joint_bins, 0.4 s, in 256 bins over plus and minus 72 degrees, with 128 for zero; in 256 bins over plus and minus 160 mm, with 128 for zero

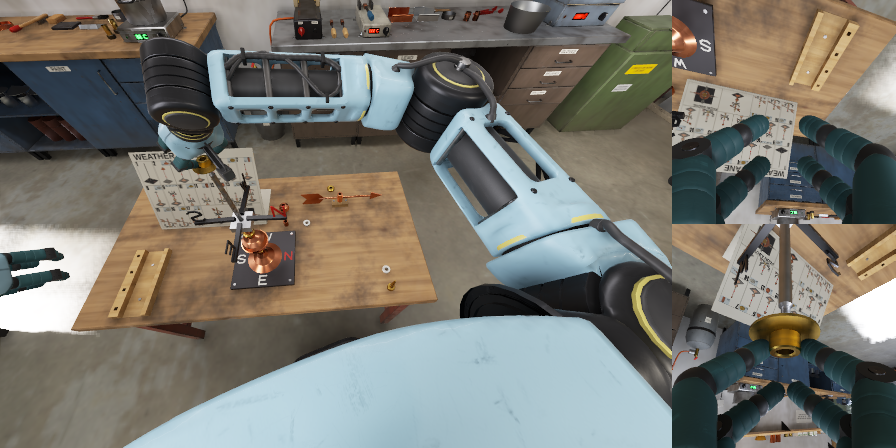R joints 97 8 -84 90 61 -73 -31, 546 115 491, 60 29 -75, -44 90 0, 19, tips 19 -17 131, 19 19 132, -19 10 129, -19 -7 129. L joints 105 105 -102 127 77 -67 -65, 434 423 397, 50 0 -87, -1 100 0, 21, tips 19 19 131, 19 -19 131, -19 -19 131, -19 19 131. Torso joints 796. Base. Camera 119 -21 782, 51 -18 -84, -34 -94 0

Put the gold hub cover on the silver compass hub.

124 128 125 130 124 131 131 10 128 127 128 128 127 128 128 128 128 128 128 128 128 128 128 128 128 128 128 49 128 128 128 128 128 128 128 128 128 128 128 128 128 128 128 128
